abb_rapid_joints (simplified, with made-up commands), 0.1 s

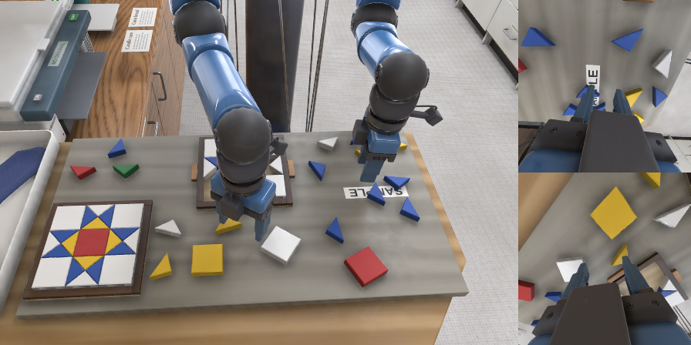R joints -16 28 73 -1 -102 44, 579 -71 64, 0 -1 -100, -47 -88 1, 63. L joints -6 4 108 1 -113 -87, 449 173 68, 0 -1 -100, -100 6 0, 37. Torso joints 759. Base. Camera 957 -54 669, -63 2 -77, 0 100 2
T_ROB_R: MoveAbsJ [-16.4,28.0,73.5,-0.6,-101.9,44.5], v10, fine, tool0;
T_ROB_R: g_MoveTo 63.0;
T_ROB_L: MoveAbsJ [-6.3,4.4,108.0,0.6,-112.6,-87.2], v10, fine, tool0;
T_ROB_L: g_MoveTo 36.5;
Set_torso [759.1];
Set_base [0.0,0.0,0.0];

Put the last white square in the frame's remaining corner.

T_ROB_R: MoveAbsJ [-20.4,33.0,64.7,-0.3,-97.5,51.3], v400, fine, tool0;
T_ROB_L: MoveAbsJ [0.8,4.7,107.0,0.1,-111.9,-95.7], v400, fine, tool0;
Set_base [0.2,0.0,0.0];
